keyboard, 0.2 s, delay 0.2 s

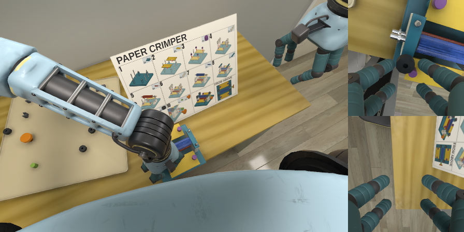R 273 296 275, 0 100 0, -45 0 89, 40, tips 19 -28 131, 19 28 131, -19 28 131, -19 -28 132. L -28 502 93, 5 100 -6, 76 0 65, 28, tips 19 22 131, 19 -22 131, -19 -22 131, -19 22 131. Base. Head -13 63. Camera 601, 0 89 45, 100 0 0

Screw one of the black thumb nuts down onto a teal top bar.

R> x1 L> a1 f1 w7 q23 x10 thumb 0 -3 0 index 0 2 0 middle 0 3 0 ring 0 -2 0
